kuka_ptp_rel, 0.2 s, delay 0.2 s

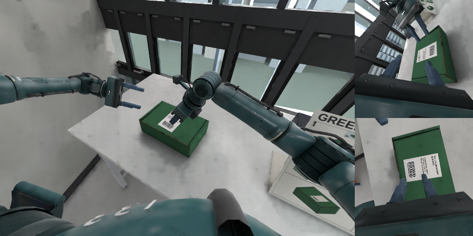R joints 66 4 -68 84 62 -76 -1, 486 133 139, 18 46 -87, 95 -31 3, 39. L joints 94 65 -121 75 3 67 3, 509 293 182, 19 -95 -26, -46 15 -88, 60. Torso joints 369. Base. Head 16 44. Camera 108 23 520, 69 19 -70, 27 -96 0

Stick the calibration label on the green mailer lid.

R: PTP_REL {A1 0.34, A2 5.30, A3 2.64, A4 5.28, A5 2.76, A6 -2.43, A7 -0.37}
R: GRIP(59.5)
